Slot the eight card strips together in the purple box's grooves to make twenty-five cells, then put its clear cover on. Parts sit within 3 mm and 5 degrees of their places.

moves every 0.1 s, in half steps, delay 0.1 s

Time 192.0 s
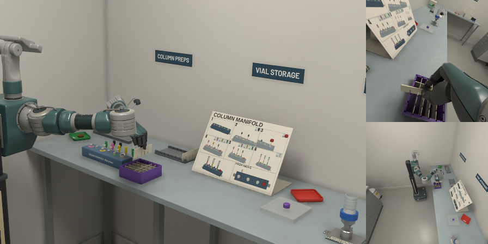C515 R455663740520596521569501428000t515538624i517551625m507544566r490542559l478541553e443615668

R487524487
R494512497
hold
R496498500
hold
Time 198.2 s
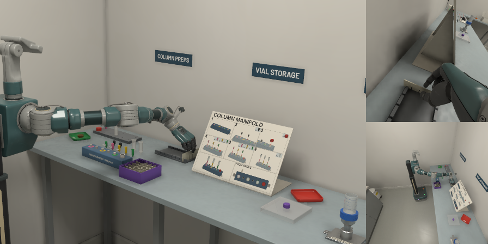C515 R513681792523594526576500435003t515534625i516560625m506543574r490540566l479539559e441621724

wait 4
R496496498
hold
R496496498
hold
hold
Rt500504500i500497500
Rt500506500i500495500
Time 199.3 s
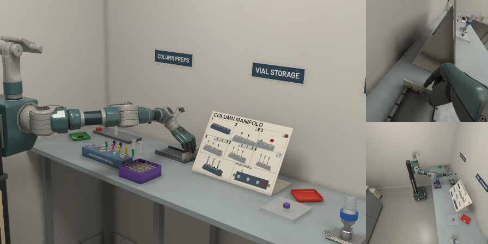C515 R513681792523594526576500434003t515534625i516560625m506543574r490540566l479539559e441621725

Rt500506500i500495500
Rt500506500i501495500
Rt500502500
Rt501506498i501495498m500500498r500500499l500500499
R496494500t501507497i501494497m500500497r500500497l500500497
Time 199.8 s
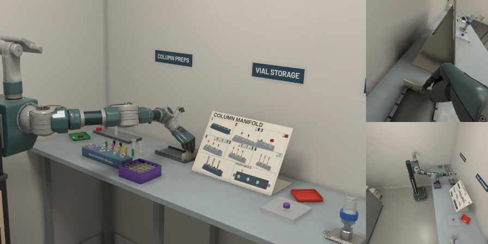C515 R513681792523594526576500434000t515540625i517554626m506544574r490540566l479539559e441621725

R496482500t501508498i501493498m500500497
R496464500t500507498m500500497r500500497l501500497
R498442498m500500497r500500497l501501498
R494426495m500500497l500501498
R476426483e509458475
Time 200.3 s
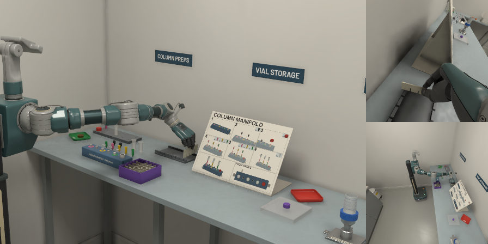C515 R513672792523594526575500434000t515541625i517554626m506544569r491540561l479540555e441615723

R455434467500502500500t501507498m500500497r499501498l500501499
R433458447498504502500
R414484431498504504500
R405496424498504504500
R403500424
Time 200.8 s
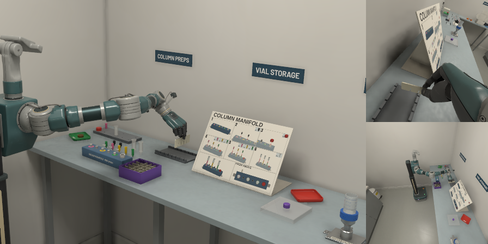C515 R497661779522594525574500433000t515541625i517554626m506544566r490541559l479541554e446608702

R403500426498504504500
R403500426498506504500
R403500426498504504500
R403500426498504504500
R403500424498504504500e494508443
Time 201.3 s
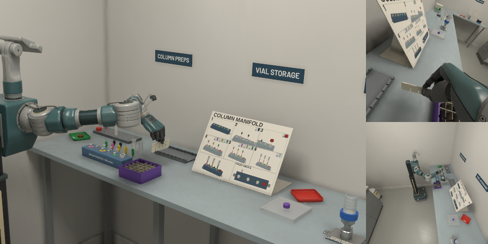C515 R469661757521595523571501430000t515541625i517554626m506544566r490541559l479541554e446610683

R405502426496504504500e493508447
R414510433496504504500e492508459
R427520445498504504500
R451528465
R474530481
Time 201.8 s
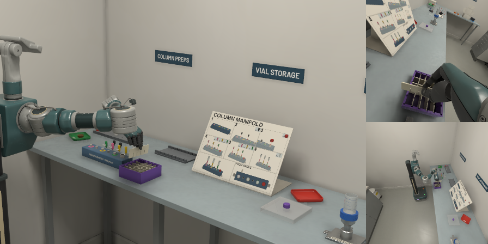C515 R450663742520596521569501428000t515541625i517554626m506544566r490541559l479541554e444613672

R489520493
hold
hold
hold
R494502501496500496500
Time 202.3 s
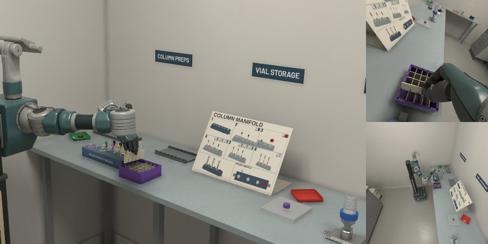C515 R448667740520596521569501428000t515541625i517554626m506544566r490541559l479541554e444613672

R491508505493500491500t502507498
R491508505493500491500
R496504502e501490512
R496508500498502498500
R496512500
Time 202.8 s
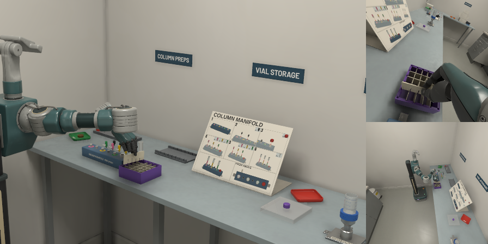C515 R447669741525596516568494427000t515541625i517554626m506544566r490541559l479541554e445612677

R500512502500500500500
R502506504
R498508502504500496500
R494512497509500493500
hold
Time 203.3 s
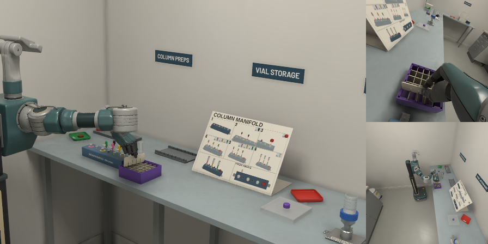C515 R448672742527594519568495427000t515541625i517554626m506544566r490541559l479541554e445613678

hold
hold
hold
R496486500
R496472500
R498470500
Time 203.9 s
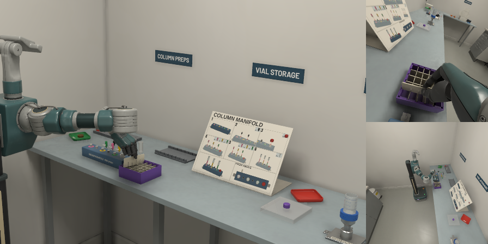C515 R447671741527594520568495427000t515541625i517554626m506544566r490541559l479541554e445612677

R498474500
hold
hold
R498498500
hold
hold
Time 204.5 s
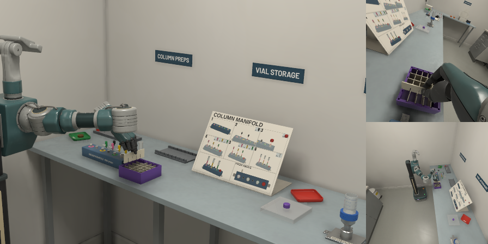C515 R448667741527594520568495427000t515541625i517554626m506544566r490541559l479541554e445612676

hold
hold
R498500500
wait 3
R496504500496498502500
R496508500494496503500
R496508500494496503500
R496506498
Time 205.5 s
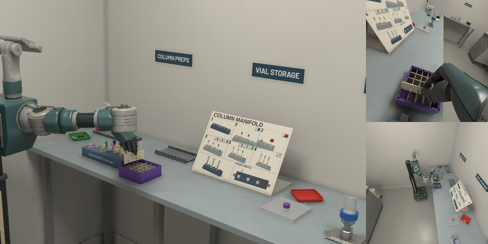C515 R448668741525595517570494429000t515541625i517554626m506544566r490541559l479541554e445612677

R496508498
R496512500
R500510502
R502506504
R498508502502500496500
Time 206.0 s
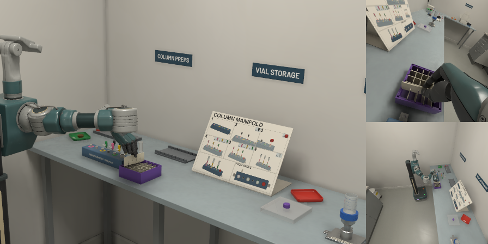C515 R448671742525595516570494429000t515541625i517554626m506544566r490541559l479541554e445613678

R494512497507500495500
R494508497507498495500
R496502498
R498498500500500500500
hold
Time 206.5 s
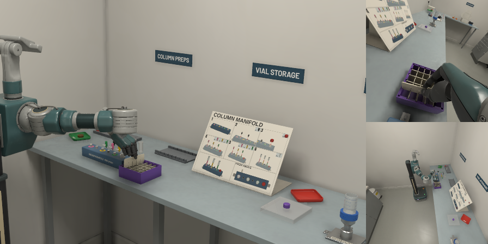C515 R448673741528594520570494429000t515541625i517554626m506544566r490541559l479541554e445614677

hold
R496514496506500497500
R495530493511500495500
R495536493508500497500
R496534498
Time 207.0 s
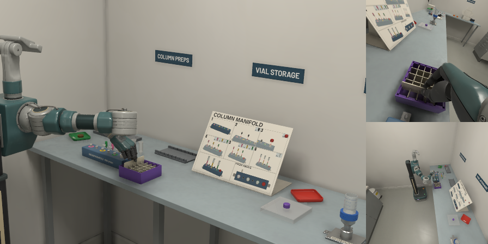C515 R447678741529592524570496429000t515541625i517554626m506544566r490541559l479541554e445616675

R496530500
R496520500
R496510500
hold
hold
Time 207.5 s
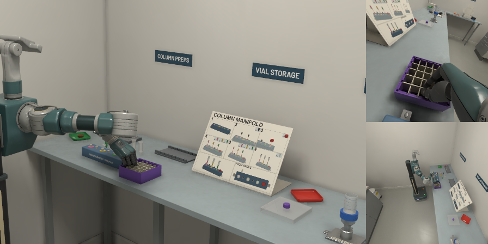C515 R447682741529592525570496429000t516541625i517554626m506544566r490541559l479541554e445617676

R498498500t501505498i500495498
R498496500t500502499i500498499
R498488500t500499500i500501500
R498478500t500499500i500501500e496488496
R496466500t500498500i500502500
R498454500t501498500i500503500
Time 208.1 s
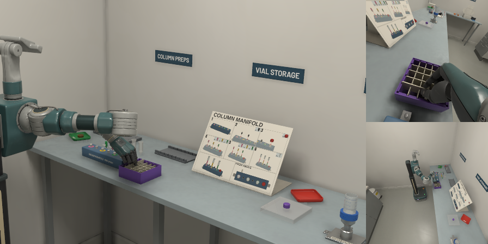C515 R447678741529592525570497429000t515539625i516555626m506544566r490541559l479541554e445615675

R504442498500498498500t501495500i500505500m500500501r500500501l500500501
R516438498502496498500t500490500i499510500m500501503r500499503l500500502
R551448491504490498500t500486500i499513500m500501504r500498503l500500503
R586464484504482496500t499486500i499513500m500501504r500499503l500500502
R609480475507476495500m500500502l500500502
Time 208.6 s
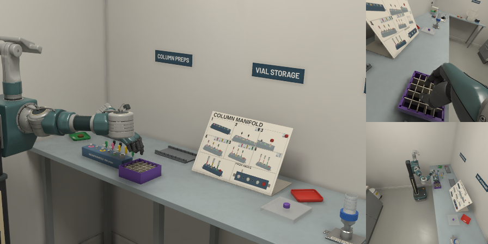C515 R461664739528591530577498437020t515523625i516571626m506545571r490539563l478541557e441616663

R616492469509474495500m500500502r500500502
R613498457511470495500m500500502r500500502
R610500447513466493500l500499501
R610500441513466493500m500500502r500501501
R610500445513466495500r500501501
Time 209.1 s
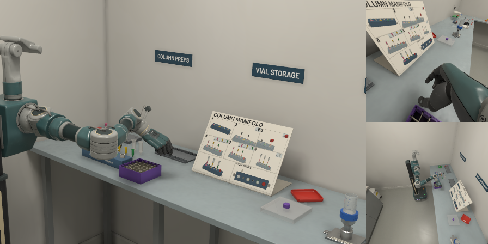C515 R491664727519587546592500461024t515520625i515574626m506544573r490540565l478540558e427627639

R601498454511470495500m500499501l501500501e471518469
R590498463509476495500m500499501e489512491
R567498476508482497500l501500501
R544500484506488499500l500499501
R519500492502494498500
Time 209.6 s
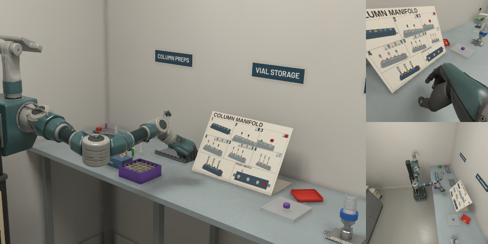C515 R509664720511583555598501479023t515520625i515574626m506543574r490540566l479539560e424629636

R504498498
hold
hold
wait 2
B500499500
B499496501
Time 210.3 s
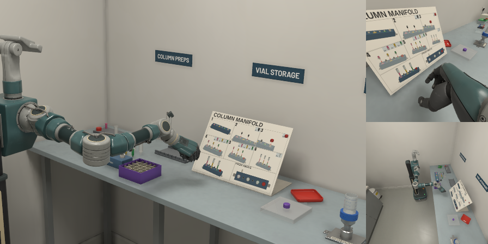C515 R510664720512583555598500479023t515520625i515574626m506543574r490540566l478539560e425629636

B499492501
B498487501
B497482500
B496478501
B496475501
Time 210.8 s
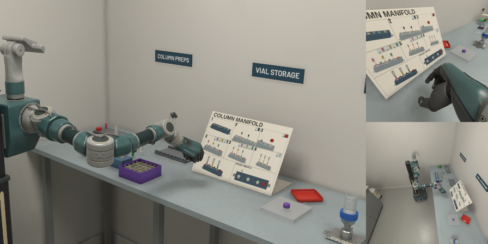C515 R516664715511583555598500479023t515520625i515574626m506543574r490540566l478539560e431629631

B496472502
B495468502
B494465502
B494462502
B494460502
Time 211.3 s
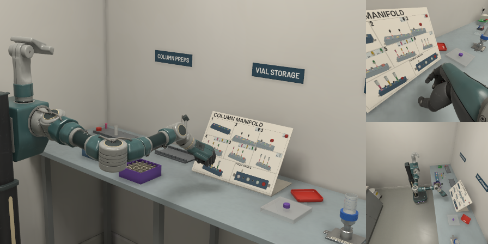C515 R529664705511583555598500480023t515520625i515574626m506543574r490540566l478539560e445629620

B493457503
B493455503
B493454503
B492453502
B492452502
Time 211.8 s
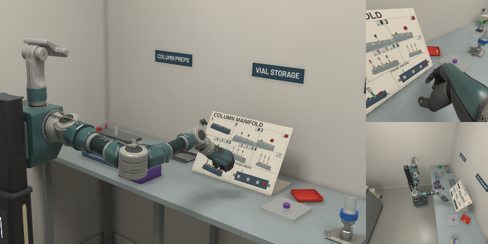C515 R548664691510583555598500481023t515520625i515574626m506543574r490540566l478539560e464629605

B492452503
B493452503
B492452503
B492453502
B493454502
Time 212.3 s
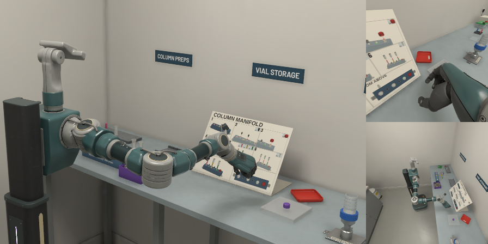C515 R568664675510583555598500482023t515520625i515574626m506543574r490540566l478539560e485629589

B493456502
B493458503
B494461503
B494463502
B494466502
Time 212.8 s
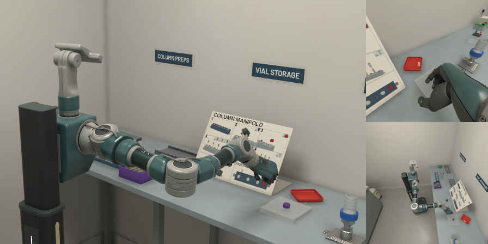C515 R585664662509583555599500483023t515520625i515574626m506543574r490540566l478539560e503629576

B495469502
B496473501
B496477501
B497480501
B498484501
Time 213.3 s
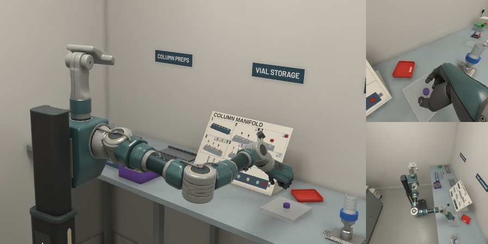C515 R596664654509583555599500484023t515520625i515574626m506543574r490540566l478539560e514629567

B498489501
B499493501
hold
hold
hold
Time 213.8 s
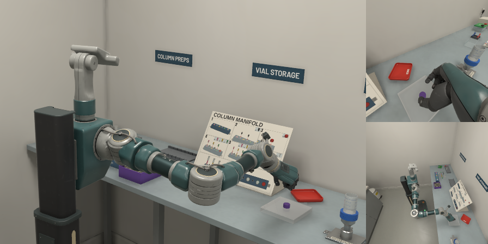C515 R599664653509583555599500484023t515520625i515574626m506543574r490540566l478539560e517629565

hold
hold
R502514500
R506532505
R509552509500502500500
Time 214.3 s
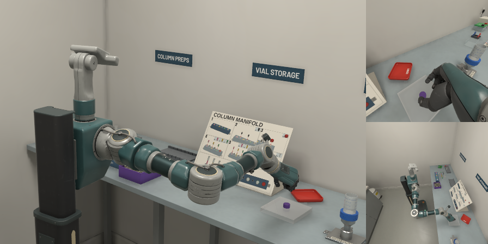C515 R600669653509583555599500484023t515520625i515574626m506543574r490540566l478539560e518628566

R511564509
R511568507500502500500
R510560505
R502548502
R498534502
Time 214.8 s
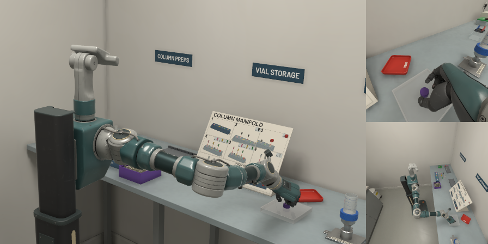C515 R603684655509583555598500483023t515520625i515574626m506543574r490540566l478539560e521625570

R496516500
hold
Ri500499499
Rt499500499
Rt499504500i500496500
Rt499505499
Rt499505500i500496500
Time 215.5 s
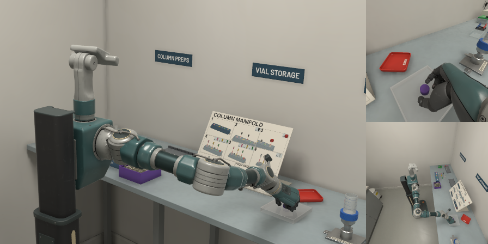C515 R603686655509583555598500482021t516522625i515571625m506543574r490540566l478539560e522625571

Rt499505500i500495500
Ri499495500
Rt499505500i500495500
Rt499505500i500494500
Rt499505500i500499500
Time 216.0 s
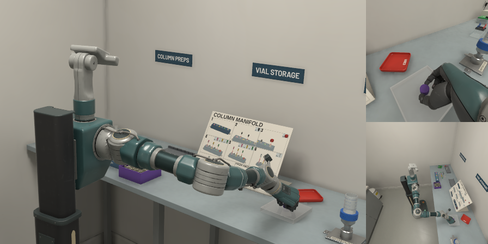C515 R603686655510583555598500482012t516528625i515566626m506543574r490540566l478539560e522625571

Rt499504499i500495499l501500499
Rt500508497i501491497m500500497r500500498l501501498
Rt500511496i502486496r500500497l501500497
Ri502487496m500500497r500500497l501500497
R498498500t500512497m500500497r500500497
R498488500m500500497r500500497l501500497
R496474500t500510498i501490498m500500497r500500497
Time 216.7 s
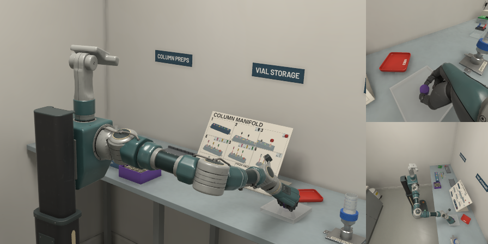C515 R603686655509583555598500482010t516529624i516564625m506544569r490540562l479539556e522625571

R496458502t500507499i500494499m500500497r500500497l500500498
R496444502t500506499i500495499m500500497r500501498l500501498
R494428503t501507498i501493498m500501498l500501499
R485418507500498500500t501508498i501492498m500501498l500501499
R460428520500488500500t501510497i501491497r500501499l500501499
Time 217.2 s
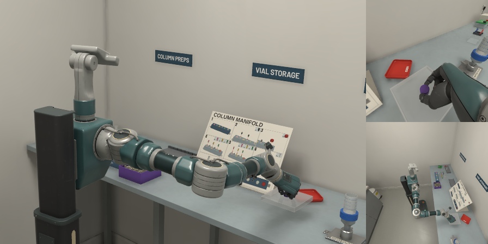C515 R601668656509583555599500484011t515528624i515565626m506545565r490541559l479540553e520626568

R432448535500478500500t501511497i501490497m500500498r500501498
R413472546500472500500t501512497i502488497l500501499e487510485
R404492551500470500500r499501498l500501499e489508487
R402500555500468500500m500500499e493506491
R400500554500466500500i502488496r500501499e496502496
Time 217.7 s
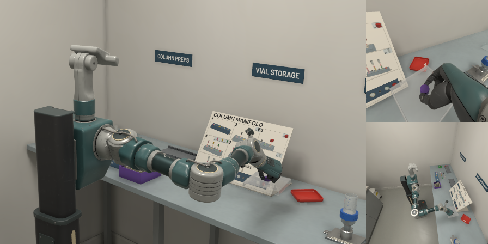C515 R579663668496583555600500508011t515529624i515564626m507545563r490542556l478542551e518627565

R400498554502468500500
R400498554502468500500
R402498557500468500500
R402500559500466500500
R405498565500464502500
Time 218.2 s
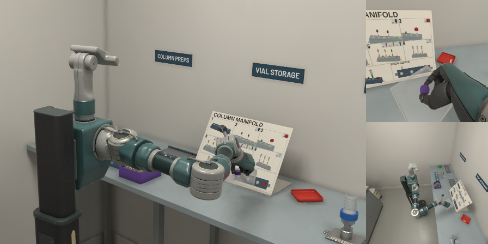C515 R550663685478583551591500540011t515529624i515564625m507545563r490543556l478542551e520625568

R411500569500464502500
R414498576500466500500
R416500576500466500500
R412498576500466500500
R410498571500466500500
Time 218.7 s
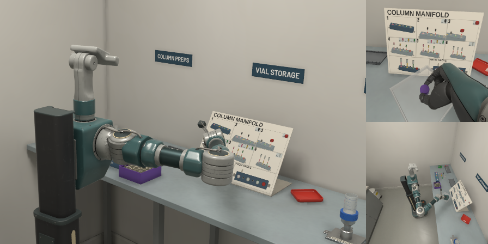C515 R529663703464583542576500565011t515529624i515564625m507545563r490543556l478542551e529620583

R407496569502468500500
R405498565502470500500e523468577
R400498560500470500500e520462582
R398496556500470500500e516470580
R397500550500470500500t502512497e510480583
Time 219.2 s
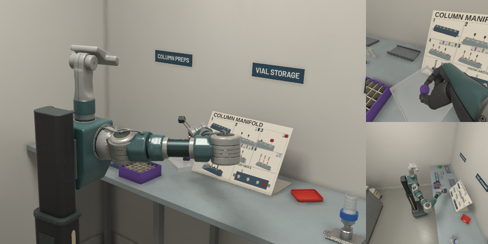C515 R503663720453583530554500584011t515529624i515564625m507545563r490543556l478542551e536612606

R395498544502472500500
R392498539502472500500
R390498537500470502500
R388500535500470502500e491482590
R390502533500472500500
